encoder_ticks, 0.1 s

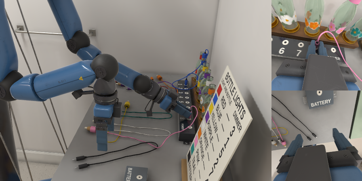R joints 6 0 114 0 -113 -6, 419 -251 158, 0 0 -100, 0 -100 0, 94. L joints -16 17 55 -46 -19 53, 685 100 68, 86 0 -51, 1 -100 1, 13. Torso joints 767. Base. Camera 582 -996 675, -9 90 -43, 99 12 3
2117,2045,3342,2051,758,1979,94,1870,2237,2678,1522,1833,2653,13,767,0,0,2048

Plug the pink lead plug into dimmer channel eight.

2117,2048,3339,2050,757,1980,94,1870,2248,2649,1523,1833,2652,0,767,0,0,2048
